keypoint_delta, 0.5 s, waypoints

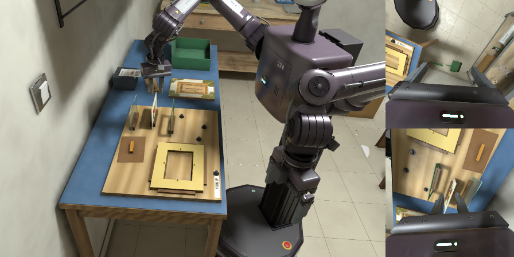R -108 664 1058, 0 100 0, -93 0 -37, 28. L 246 563 456, 0 100 0, 32 0 -95, 110. Base. Camera 874, 4 63 78, 100 -6 0

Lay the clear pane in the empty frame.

R419546544504500481497500520 L500500500 B500500500
